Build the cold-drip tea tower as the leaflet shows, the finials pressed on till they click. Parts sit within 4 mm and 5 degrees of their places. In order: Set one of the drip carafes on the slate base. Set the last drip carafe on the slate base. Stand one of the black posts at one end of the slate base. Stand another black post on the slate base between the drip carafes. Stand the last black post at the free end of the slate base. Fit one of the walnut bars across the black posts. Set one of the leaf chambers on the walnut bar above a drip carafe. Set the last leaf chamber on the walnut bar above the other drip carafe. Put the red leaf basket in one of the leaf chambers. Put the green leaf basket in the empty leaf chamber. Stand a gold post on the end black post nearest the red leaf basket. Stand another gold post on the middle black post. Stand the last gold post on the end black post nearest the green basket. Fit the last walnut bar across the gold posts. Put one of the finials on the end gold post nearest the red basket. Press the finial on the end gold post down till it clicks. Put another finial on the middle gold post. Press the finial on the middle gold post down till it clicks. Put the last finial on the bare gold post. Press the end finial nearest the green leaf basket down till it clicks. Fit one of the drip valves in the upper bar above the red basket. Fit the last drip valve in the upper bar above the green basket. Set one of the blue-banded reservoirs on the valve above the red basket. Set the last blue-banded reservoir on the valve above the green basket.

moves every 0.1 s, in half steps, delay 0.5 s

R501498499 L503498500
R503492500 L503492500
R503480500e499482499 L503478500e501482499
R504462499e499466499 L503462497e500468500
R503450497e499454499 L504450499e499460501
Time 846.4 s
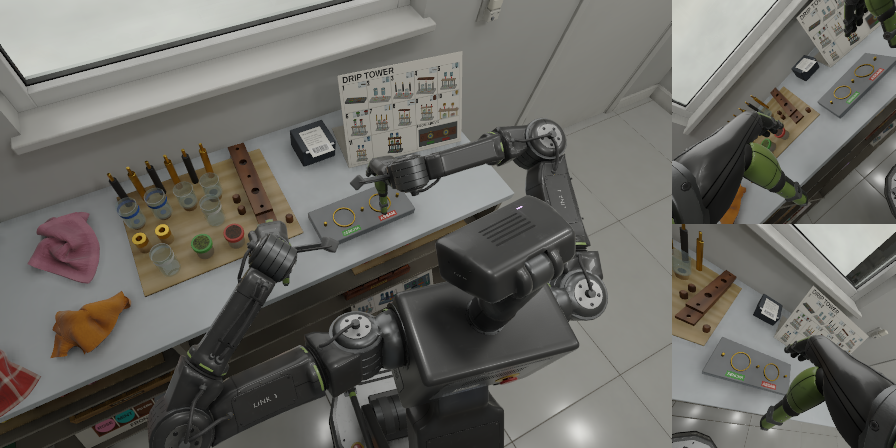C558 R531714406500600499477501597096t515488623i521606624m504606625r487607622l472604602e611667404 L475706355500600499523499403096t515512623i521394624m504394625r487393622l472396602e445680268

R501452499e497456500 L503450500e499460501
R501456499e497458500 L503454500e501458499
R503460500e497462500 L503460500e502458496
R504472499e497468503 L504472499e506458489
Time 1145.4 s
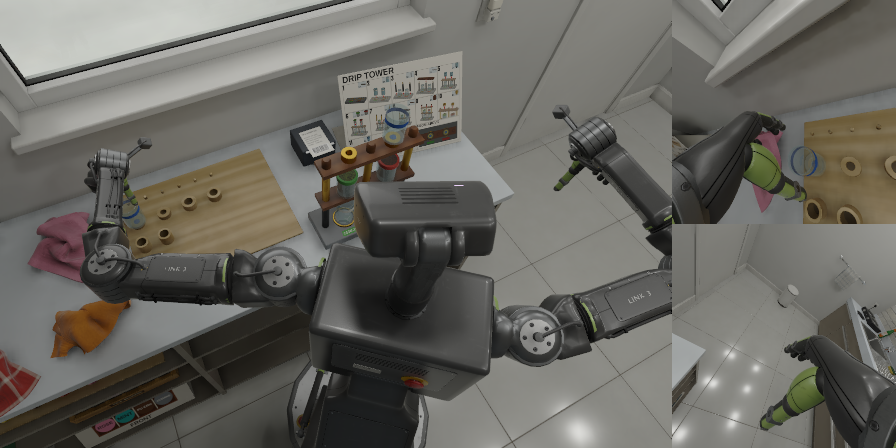C558 R649699405499600499593501537096t515488623i521606624m504606625r487607622l472604602e661663328 L358741420499600496582498443094t515508624i523399625m506399625r490460566l479461559e401684334

L504496499
L508496500
hold
hold
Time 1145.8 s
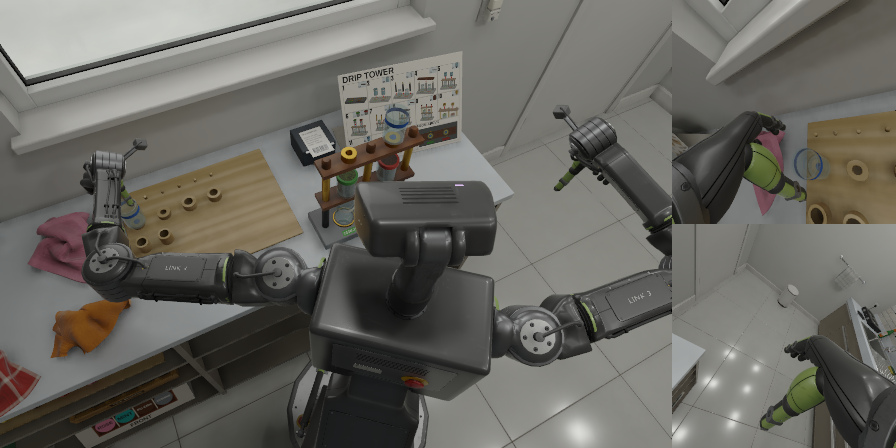C558 R649699405499600499593501537096t515488623i521606624m504606625r487607622l472604602e661663328 L356741420499600496582499443094t515508624i523399625m506399625r490460566l479461559e401684334

hold
L502520493503500500500t500494500i500505500m500505500
L502546490506498500500
L502558490t500495500m500505500
L502558493t500495500i500504500m500505500
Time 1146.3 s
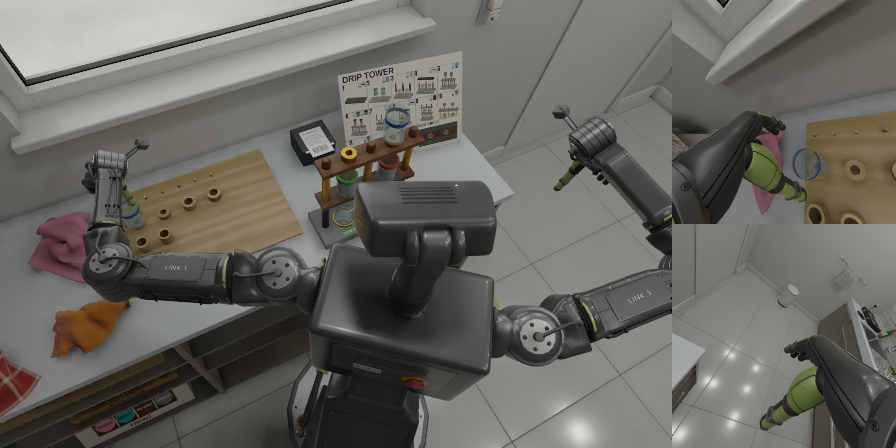C558 R649699405499600499593501537096t515488623i521606624m504606625r487607622l472604602e661663328 L357741420499600496582499443094t515508624i523399625m506399625r490460566l479461559e401684334

L502548496t500494500i500504500m500505500
L501534499i500504500m500505500
L501518499t500495500i500504500m500505500
L500508497t500495500i500504500m500505500
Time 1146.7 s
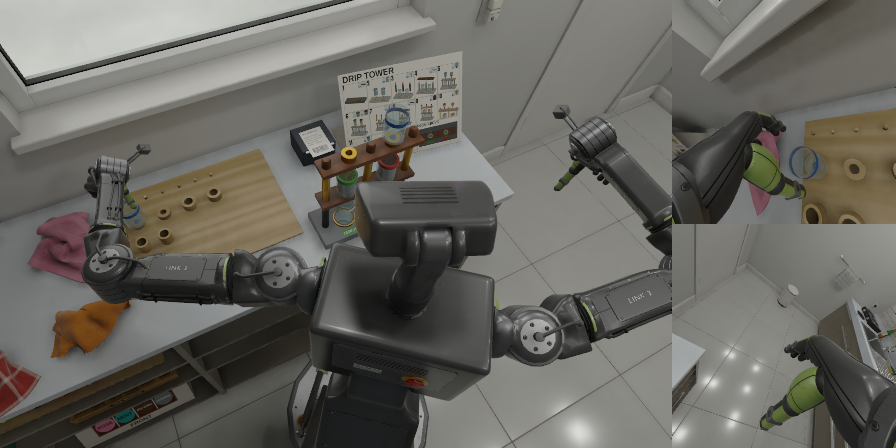C558 R649699405499600499593501537096t515488623i521606624m504606625r487607622l472604602e661663328 L357748419499600499583500444084t515502624i523404626m506403625r490460566l479461559e401684333

Lt500495500i500504500m500505500
L503498497t500495500i500504500m500505500
Lt500495500i500504500m500505500
Lt500496500i500504500m500505500
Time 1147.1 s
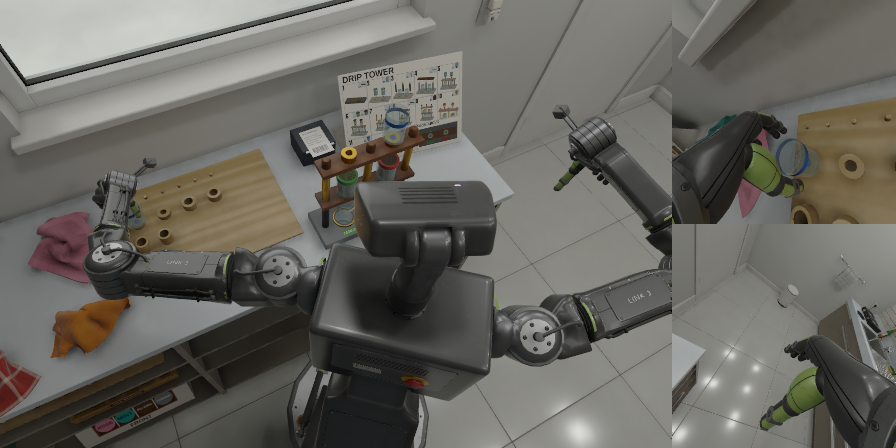C558 R649699405499600499593501537096t515488623i521606624m504606625r487607622l472604602e661663328 L357757419499600499583500444074t515497624i523407626m506408625r490460566l479461559e401684336

Lt500496500i500504500m500505500
Lt500496500i500504500m500505500
Lt500501500i501504500m500505500
Li501505500m500499500
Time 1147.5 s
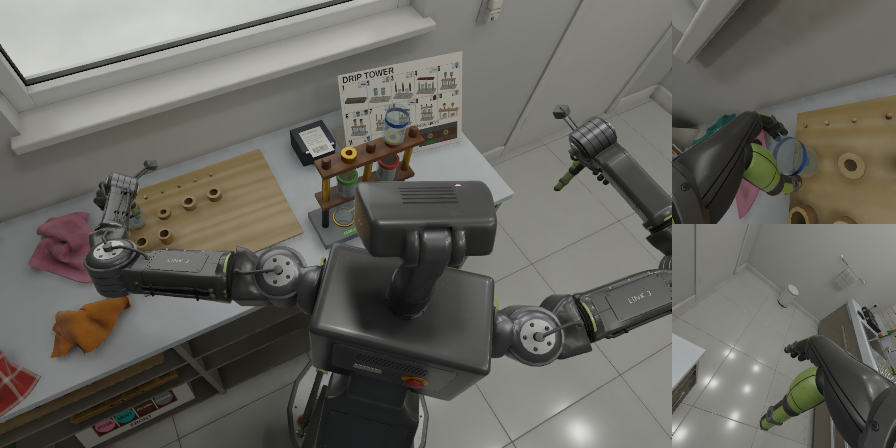C558 R649699405499600499593501537096t515488623i521606624m504606625r487607622l472604602e661663328 L357759419499600499583500444064t515491624i523412626m506414625r490460566l479461559e401684336

Li500505500m500499500
Li500505500
Lt500494500i499502500m500504500
Lt501485499i499505500m500508499r500500498l500499498
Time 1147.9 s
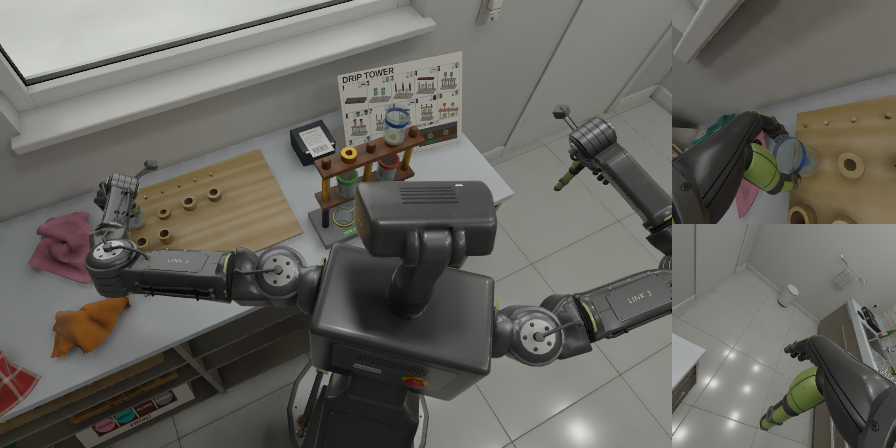C558 R649699405499600499593501537096t515488623i521606624m504606625r487607622l472604602e661663328 L358759419499600499583500444055t515488624i523418626m506419625r490460566l479461559e401684336

Lt502477497i499509499m500511498r500500497l501500497
Lt502477496i499510498m500510497l501499497
Lt501477496i499513498m500512497r500500497l501499497
Lr500500497
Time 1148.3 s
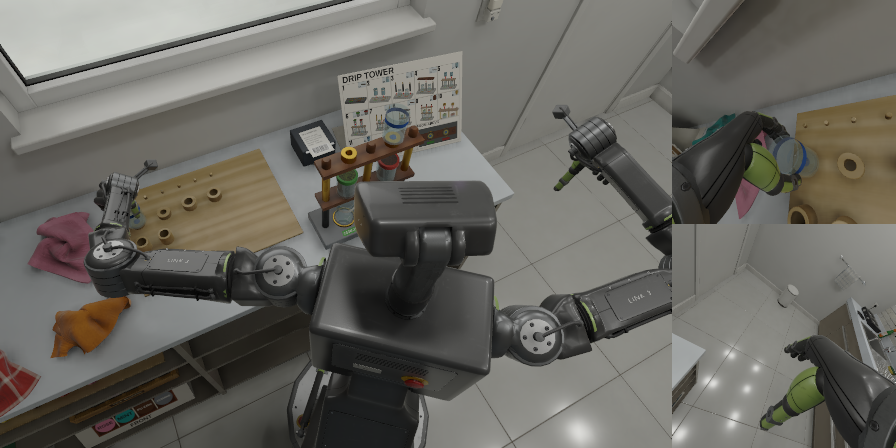C558 R649699405499600499593501537096t515488623i521606624m504606625r487607622l472604602e661663328 L358759419499600499583500444055t515490624i524422626m506419625r490460566l479461559e401684336

Ll500500498
Lr500500497l500500498
L500496497
L500494497t502477496r500499497l500499498
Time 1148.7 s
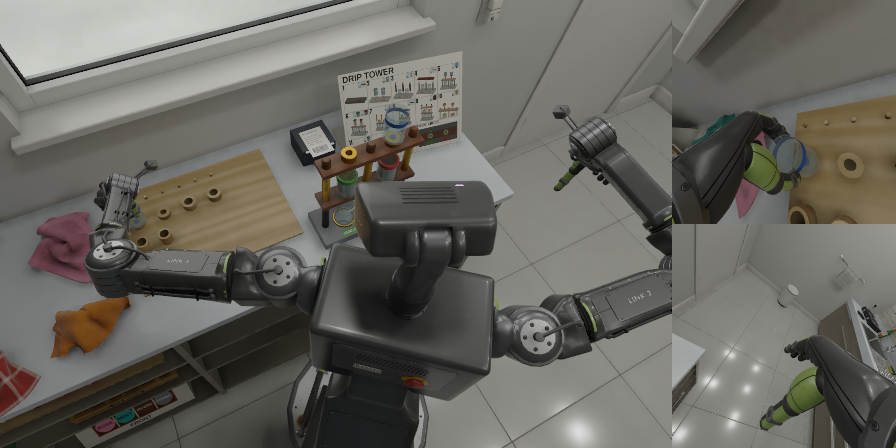C558 R649699405499600499593501537096t515488623i521606624m504606625r487607622l472604602e661663328 L358759419499600499583500444051t515487624i524421626m506421625r490460563l479461556e401684336

hold
hold
Lr500499498l500499498
hold
L503488497
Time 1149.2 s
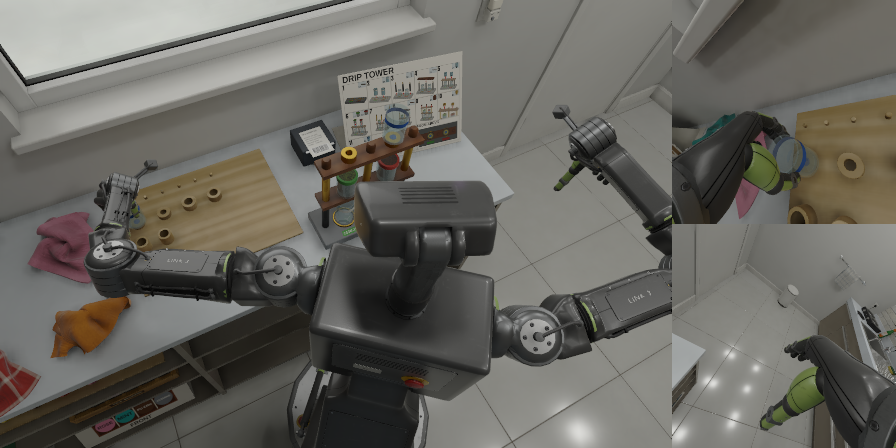C558 R649699405499600499593501537096t515488623i521606624m504606625r487607622l472604602e661663328 L357759419499600499583500444051t515487624i524422626m506421625r490460559l479460553e401684336

L503476497r499498499
L511458498500502500500
L526438498500506500500e500512473
L548426499500510500500
L574422500500512500500
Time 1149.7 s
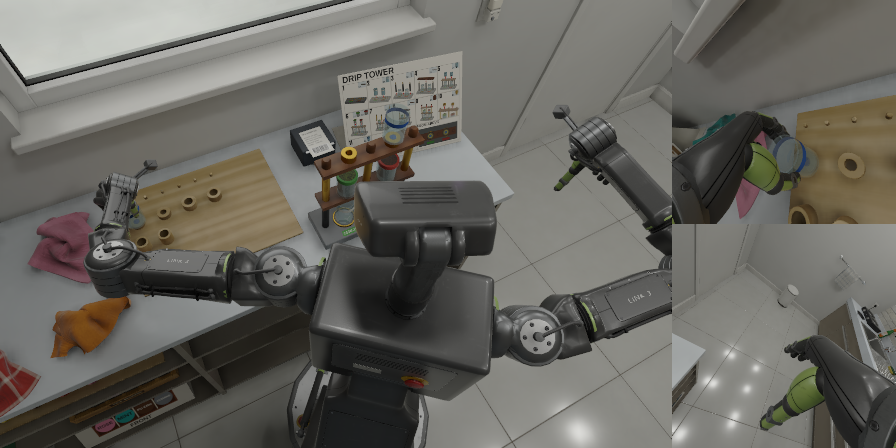C558 R649699405499600499593501537096t515488623i521606624m504606625r487607622l472604602e661663328 L357758419499600499583500444051t515487624i524422626m506421625r490458556l478458551e401684336

L593424501500516500500
L606428503500518500500
L612434503500520500500e500502489
L615434503499520499500e500504500
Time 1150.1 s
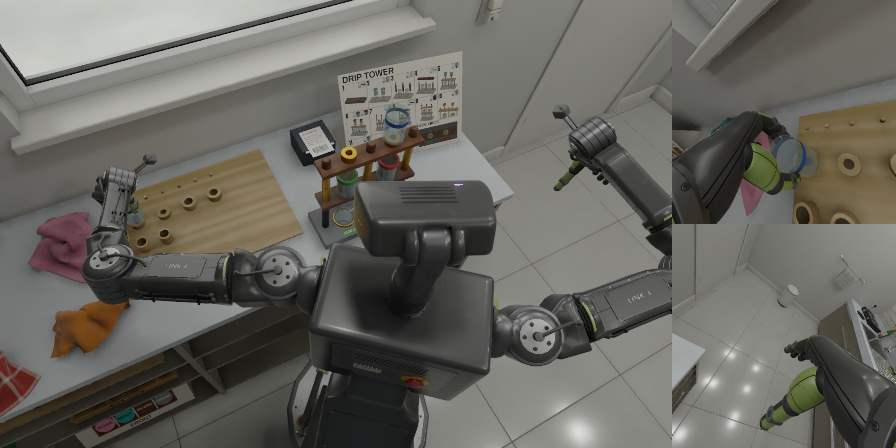C558 R649699405499600499593501537096t515488623i521606624m504606625r487607622l472604602e661663328 L360751419499600499582500442051t515487624i524422626m506421625r490457556l478458550e401685332

L613434502499520499500e500500511
L615432503499522499500e499496523
L615434503499520499500
L615434503500520500500
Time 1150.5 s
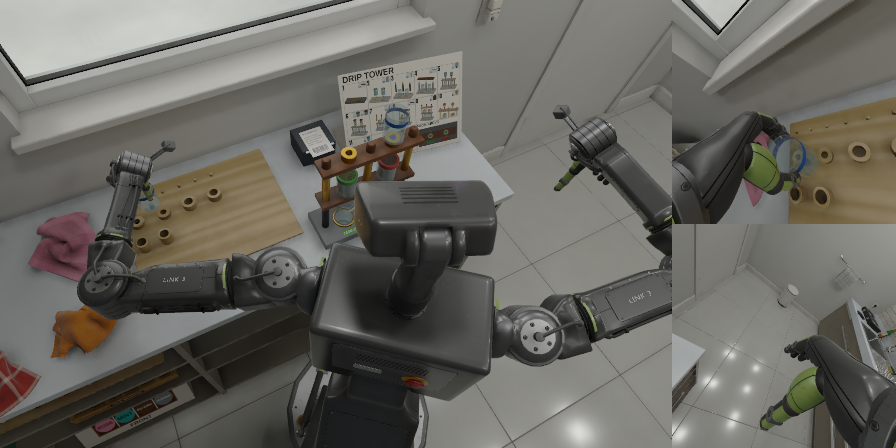C558 R649699405499600499593501537096t515488623i521606624m504606625r487607622l472604602e661662328 L378735419498600500575501434051t515487624i524422626m506421625r490457556l478458550e401686325

L615434503499520499500
L615434503499522499500
L615434503499522499500
L615434503499520499500
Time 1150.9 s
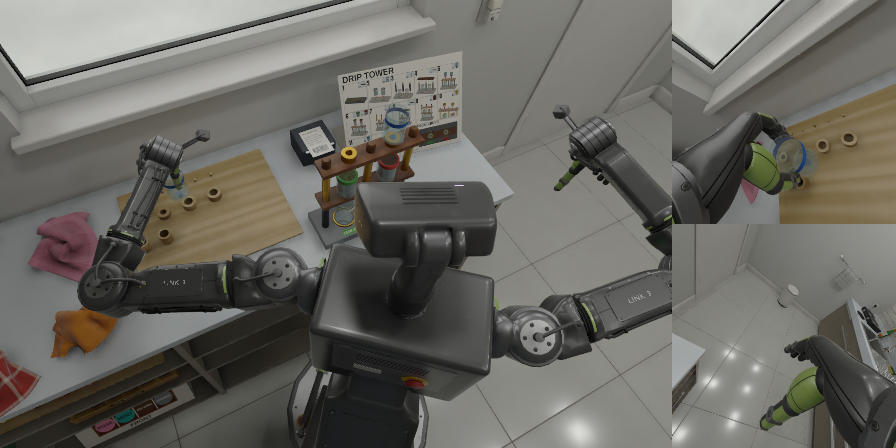C558 R649699405499600499593501537096t515488623i521606624m504606625r487607622l472604602e661663328 L402721420498600500564501424051t515487624i524422626m506421625r490457556l478458550e401686327

L615434503500520500500
L615434503500520500500
L613434502499520499500e533450589
L613434502499520499500
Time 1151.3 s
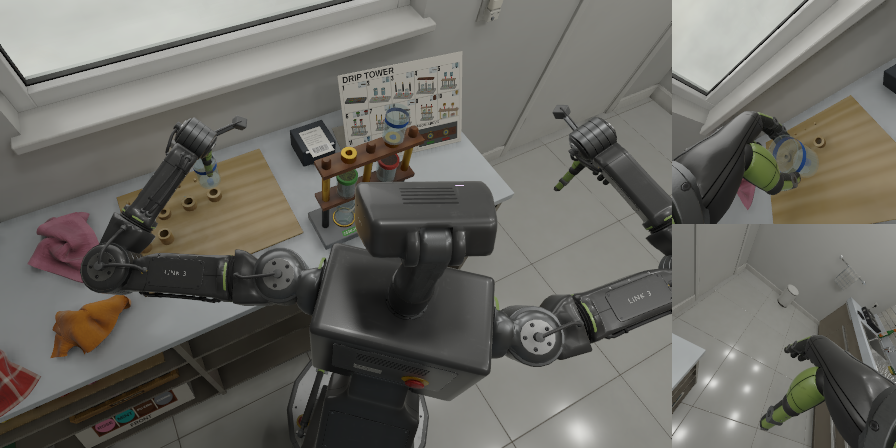C558 R649699405499600499593501537096t515488623i521606624m504606625r487607622l472604602e661663328 L426707421498600501553502415051t515487624i524422626m506421625r490457556l478458550e401682337

L613432502500520500500
L613436502500520500500
L613442502500520500500
L616454502500522500500e568432559
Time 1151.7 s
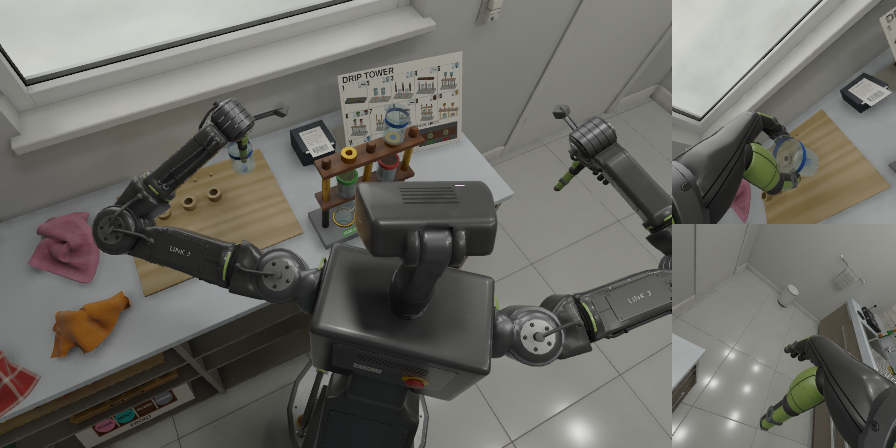C558 R649699405499600499593501537096t515488623i521606624m504606625r487607622l472604602e661663328 L453691422497600501538502407051t515487624i524422626m506422625r490457556l478458550e407672360

L619470502500522500500e569434548
L616484502501520499500e573450547
L605498501501518499500
L586504502501516499500
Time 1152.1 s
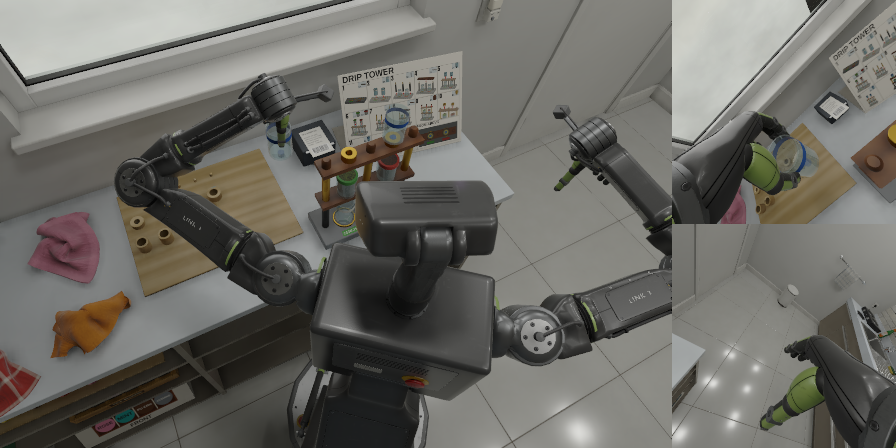C558 R650699405499600499593501537096t515488623i521606624m504606625r487607622l472604602e661663328 L474679423497600501526502403051t515487624i524422626m506422625r490457556l478458550e416662373

L557506499500512497500
L523502498
hold
hold
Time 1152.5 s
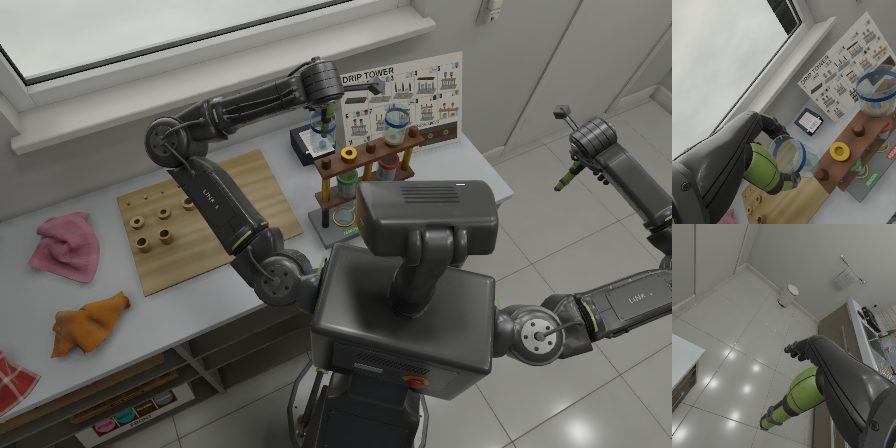C558 R650699405499600499593502537096t515488623i521606624m504606625r487607622l472604602e661663328 L499673423497600502511502401051t515487624i524422626m506422625r490457556l478458550e431649385

hold
hold
hold
L496500498
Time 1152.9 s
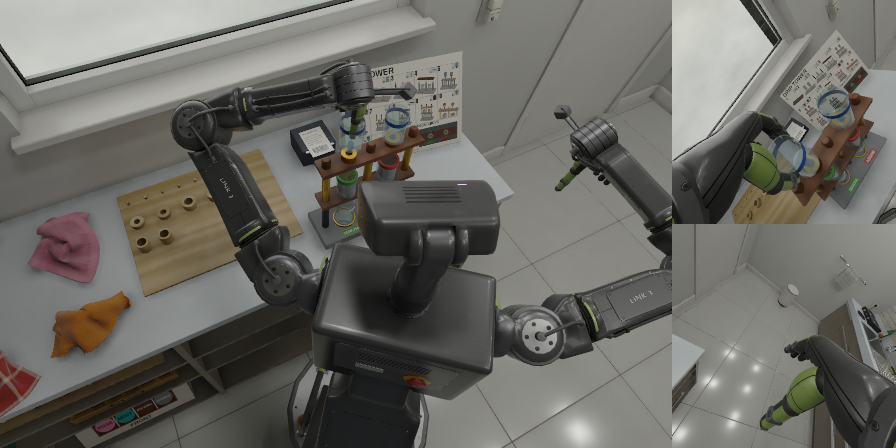C558 R650699405499600499593502537096t515488623i521606624m504606625r487607622l472604602e661663328 L513674424497600502502502400051t515487624i524422626m506422625r490457556l478458550e440647391

hold
hold
hold
hold
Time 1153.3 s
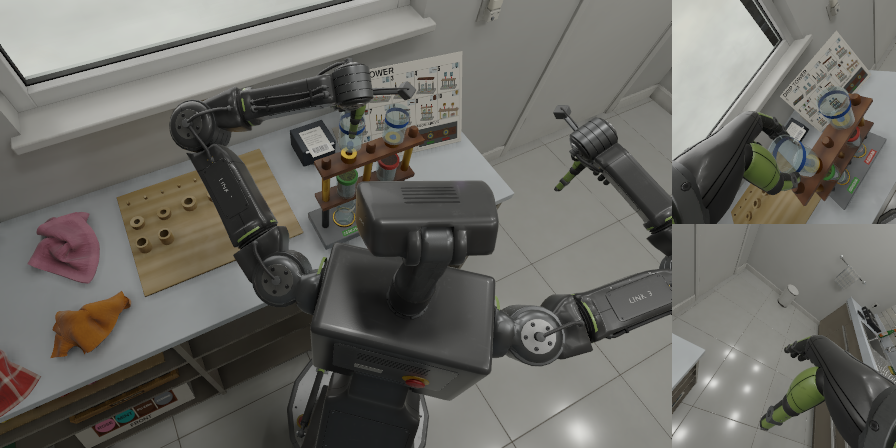C558 R650699405499600499593502537096t515488623i521606624m504606625r487607622l472604602e661663328 L513674424498600502502502400051t515487624i524422626m506422625r490457556l478458550e440647391

L497506500
L497516503497500500500
L497518503
L497514500499500499500
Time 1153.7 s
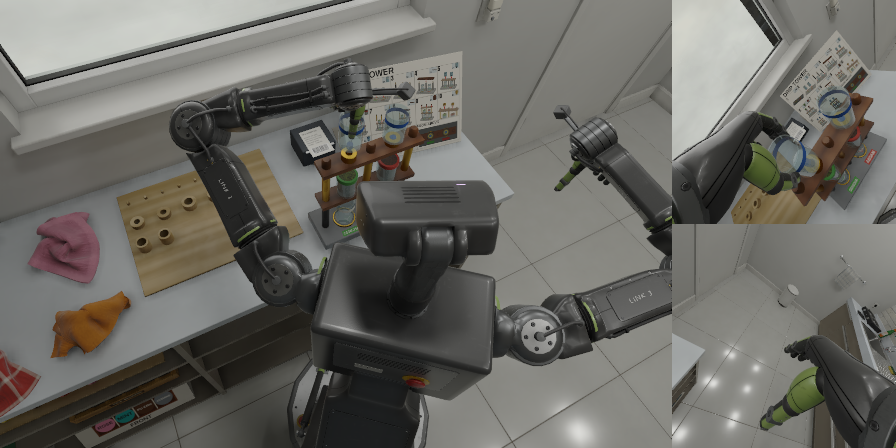C558 R650699405499600499593502537096t515488623i521606624m504606625r487607622l472604602e661663328 L512674424498600502502502400051t515487624i524422626m506422625r490457556l478458550e440647391

hold
L497500497
hold
hold
hold
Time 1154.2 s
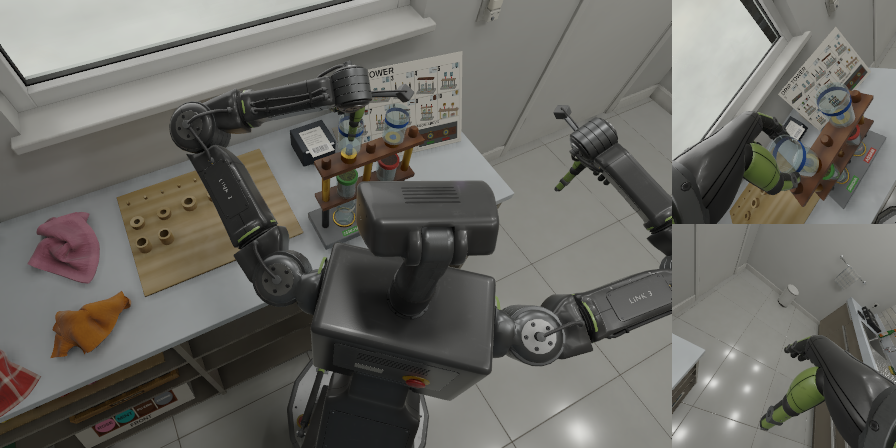C558 R650699405499600499593502537096t515488623i521606624m504606625r487607622l472604602e661663328 L512677425498600501502501400051t515487624i524422626m506422625r490457556l478458550e439649391

L500498500
L501500499
L500502497
L500504497
L499506499
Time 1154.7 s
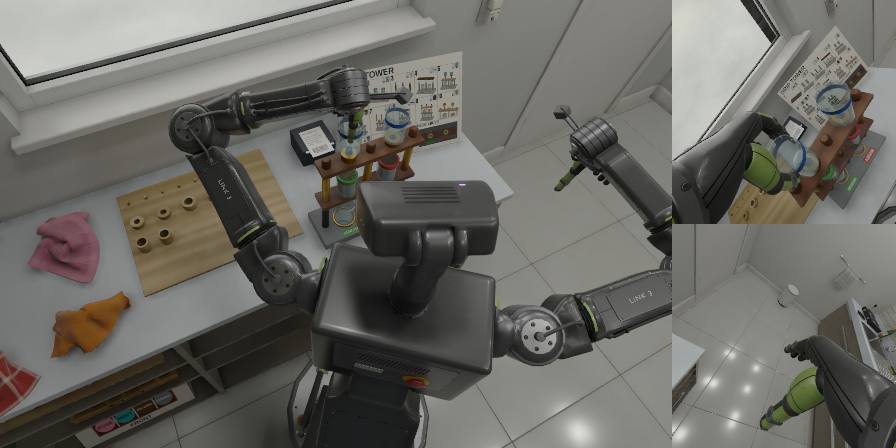C558 R650699405499600499593502537096t515488623i521606624m504606625r487607622l472604602e661663328 L512678425498600501502501400051t515487624i524422626m506422625r490457556l478458550e439650391

L497506497
L497508497
L497508497
L500508497t503477496
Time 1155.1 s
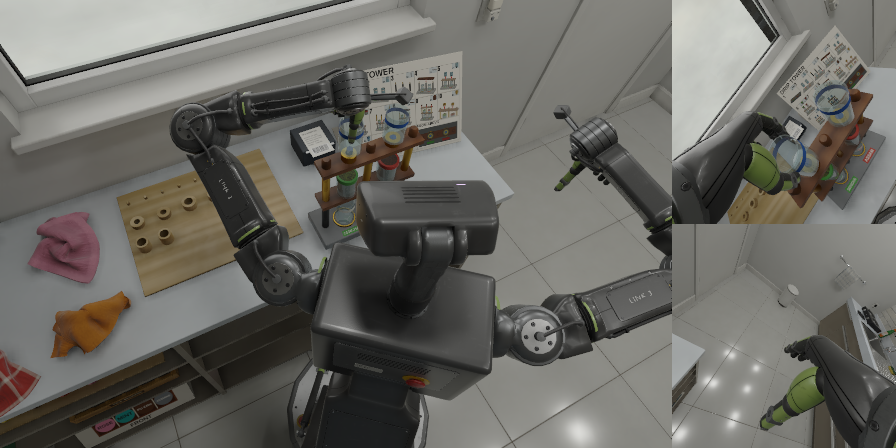C558 R650699405499600499593502537096t515488623i521606624m504606625r487607622l472604602e661663328 L513679425498600501502501400051t515487624i524422626m506422625r490457556l478458550e439650392

L500506497
L499504499
L497502497
L497500497
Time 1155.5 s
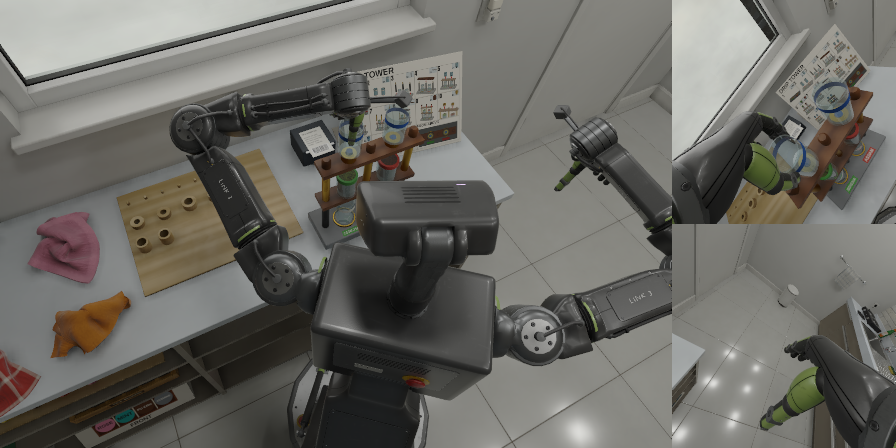C558 R650699405499600499593502537096t515488623i521606624m504606625r487607622l472604602e661663328 L512681425498600501502501400051t515487624i524422626m506422625r490457556l478458550e438651392

hold
L499500499
hold
Lt501482498i499509499m500508499
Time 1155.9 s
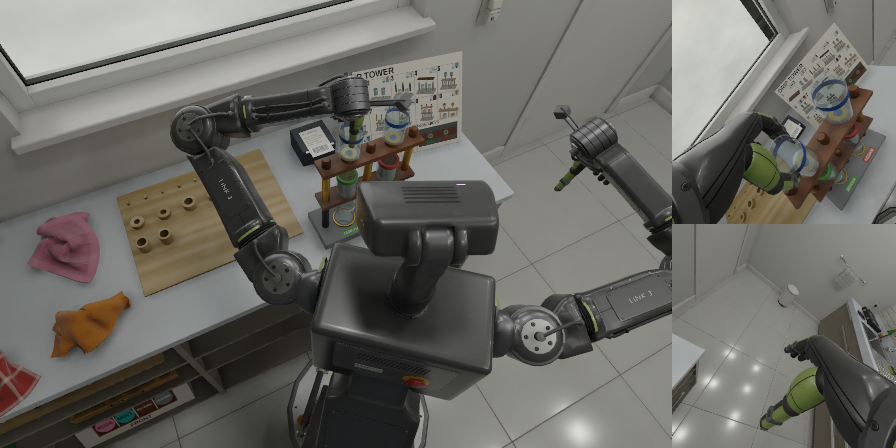C558 R650699405499600499593502537096t515488623i521606624m504606625r487607622l472604602e661663328 L513683425498600501502501400051t516487624i524422626m506422625r490457556l478458550e438651392

Lt500494500i500503500m500503500
L499498499t500501500i500499500m500499500
L499496499t500503500i500497500m500497500
L499494499t500504500i500495500m500495500
L497486497t500513499i500484499m500485499r500502504l500502504
L496474496t500511500i500487500m500487500l500501503
L493456493t500507500i499492500m500492500r500502507l501502506e502476490
L485444487t500501500r500500504l501501503
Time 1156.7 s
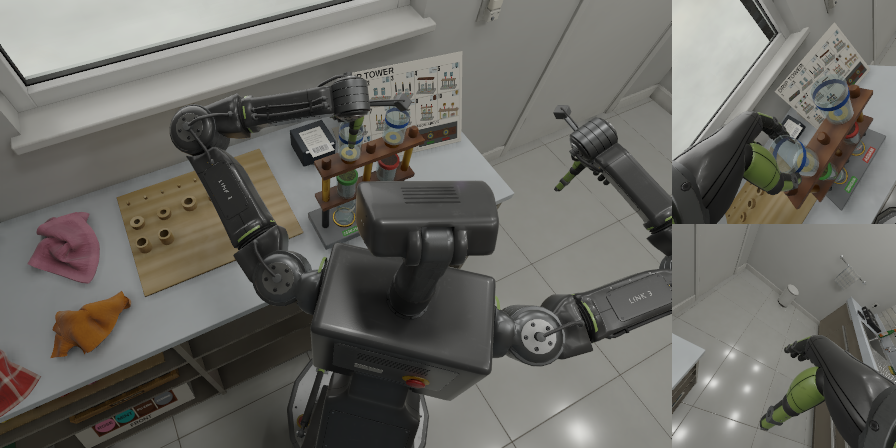C558 R650699405499600499593502537096t515488623i521606624m504606625r487607622l472604602e661663328 L513683425498600501502501400054t515489624i524420626m506420626r490457556l478458550e438652392

L466448472r500500503l500500502
L445462458r500500502l500500502e459490462
L426484443r500500502e437498444
L413502436r500500502
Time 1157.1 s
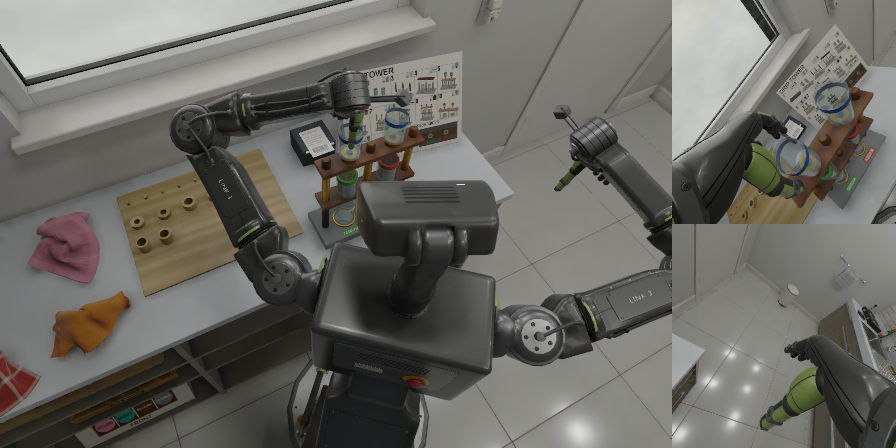C558 R650699405499600499593502537096t515488623i521606624m504606625r487607622l472604602e661663328 L512677424498600501502501400080t515501624i524406626m506406625r490459560l478460554e439649391

L411510433r500500502l501500502
L415512434
L427512445r500501501
L445508458
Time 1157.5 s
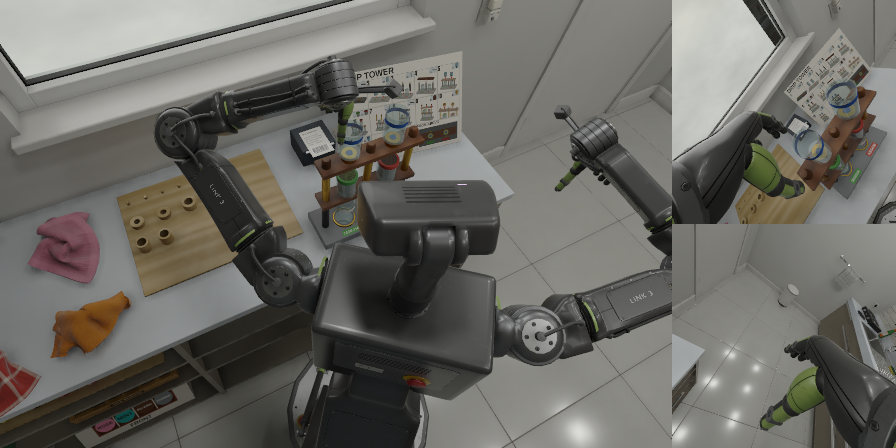C558 R650699405498600499593502537096t515488623i521606624m504606625r487607622l472604602e661663328 L504670418498600501502501400079t515500624i523406626m506407626r490459563l478460557e434646386

L470504473
L491500490
hold
hold
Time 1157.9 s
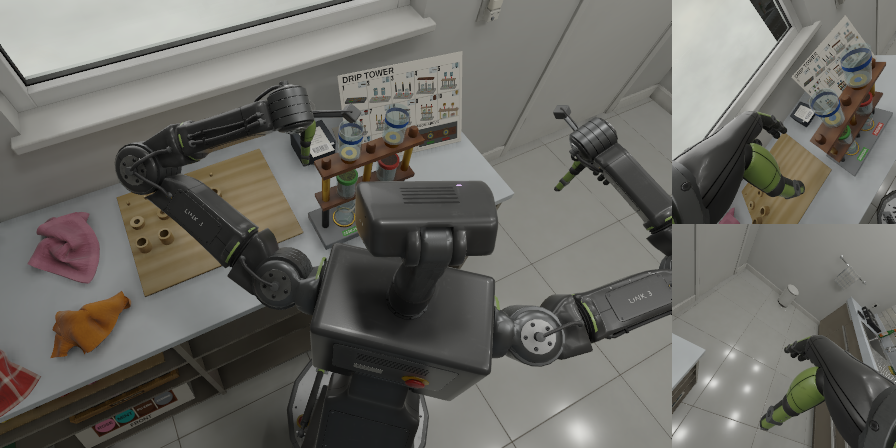C558 R649699405499600499593502537096t515488623i521606624m504606625r487607622l472604602e661663328 L486672404499600501502501400079t515500624i523406626m506407626r490459566l479461559e418653373

hold
hold
L499498496
L499496496
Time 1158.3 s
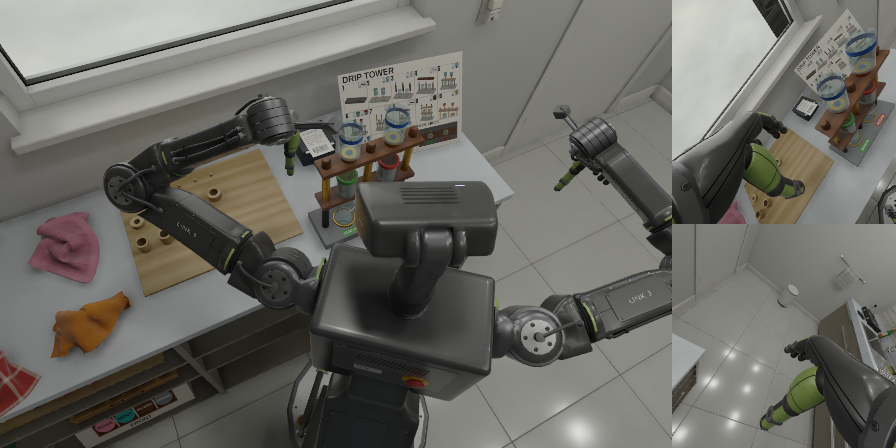C558 R650699405499600499593502537096t515488623i521606624m504606625r487607622l472604602e661663328 L480673400499600501502501400079t515500624i523406626m506407626r490460566l479461559e412659367

hold
L500498497
hold
hold
hold
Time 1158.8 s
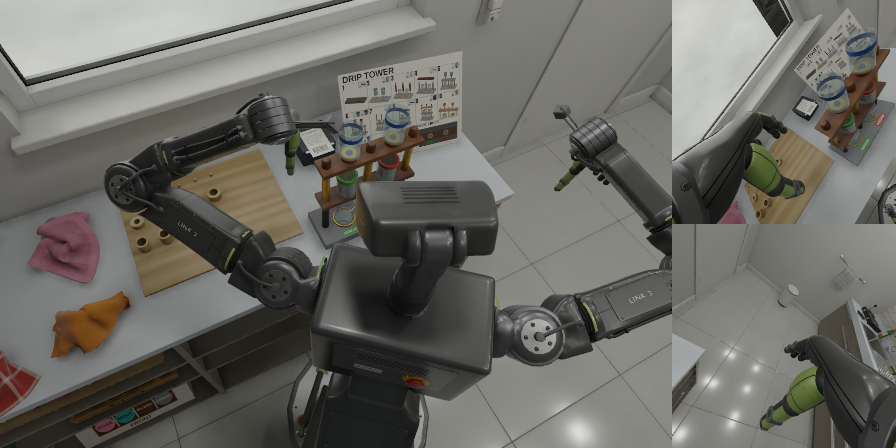C558 R650699405499600499593502537096t515488623i521606624m504606625r487607622l472604602e661663328 L480673400499600500502500400079t515500624i523406626m506407626r490460566l479461559e413658367

hold
hold
hold
hold
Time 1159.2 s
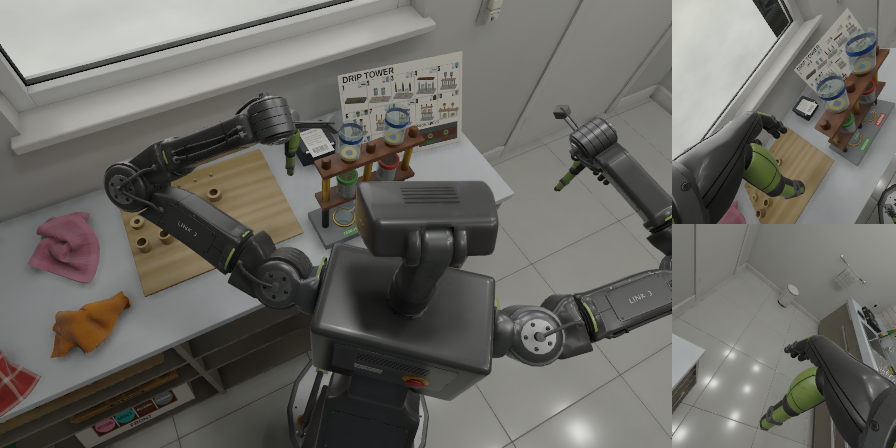C558 R650699405499600499593502537096t515488623i521606624m504606625r487607622l472604602e661663328 L480673400499600500502500400079t515500624i523406626m506407626r490460566l479461559e413658367

hold
hold
hold
hold
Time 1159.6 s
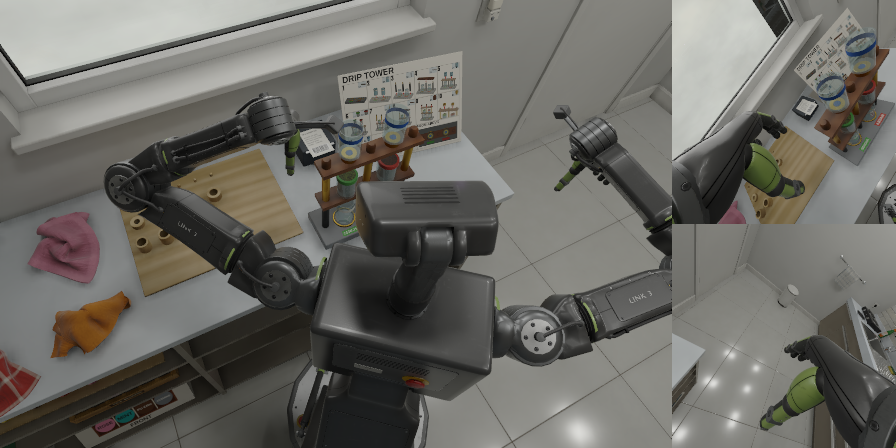C558 R650699405499600499593502537096t515488623i521606624m504606625r487607622l472604602e661663328 L480673400499600500502500400079t515500624i523406626m506407626r490460566l479461559e413658367

done
